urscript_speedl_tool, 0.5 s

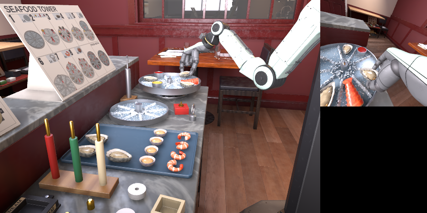R 137 305 1297, -25 95 -18, -62 -1 79, 27, tips 19 24 149, 20 86 150, 8 54 78, -13 51 69. Base. Camera 404, 0 36 93, 100 0 0

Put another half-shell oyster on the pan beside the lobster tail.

speedl(in_tool([-0.008, 0.000, 0.030, 0.00, 0.00, 0.00]), a=5)
rq_move(229)
set_thumb([-0.002, -0.006, 0.001])
set_index([0.001, 0.005, 0.001])
set_middle([0.000, 0.000, 0.000])
set_ring([0.000, 0.000, 0.000])
set_base([0.000, 0.000, 0.000])
